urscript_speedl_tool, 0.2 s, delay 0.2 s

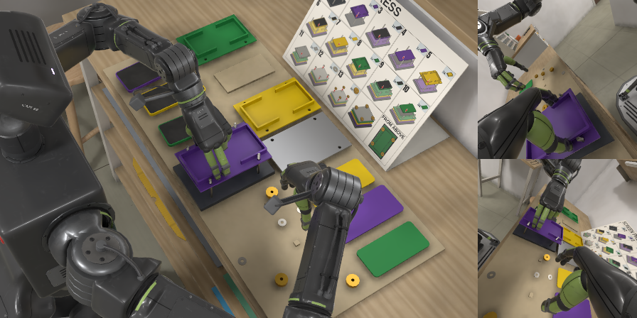R 109 1063 652, 0 100 0, -29 0 96, 82, tips 15 -1 125, 24 95 126, 6 96 125, -10 40 66, -22 39 59. L -69 1104 794, 10 99 5, -53 1 85, 79, tips 15 -1 125, 24 -95 126, 6 -95 126, -10 -43 56, -22 -42 51. Base. Camera 1191, 0 81 58, 100 0 0

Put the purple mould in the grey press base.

speedl(in_tool([0.000, 0.000, 0.000, 0.00, 0.00, 0.00]), a=5) # right
rq_move(37) # right
set_thumb([0.000, 0.000, 0.000]) # right
set_index([0.000, 0.000, 0.000]) # right
set_middle([0.000, 0.000, 0.000]) # right
set_ring([0.000, 0.000, 0.000]) # right
set_little([0.000, 0.000, 0.000]) # right
speedl(in_tool([0.003, 0.003, 0.049, 0.00, 0.00, 0.00]), a=5) # left
rq_move(86) # left
set_thumb([0.000, 0.000, 0.000]) # left
set_index([0.000, 0.000, 0.000]) # left
set_middle([0.000, 0.000, 0.000]) # left
set_ring([0.000, 0.000, 0.000]) # left
set_little([0.000, 0.000, 0.000]) # left
set_base([0.000, 0.000, 0.00])
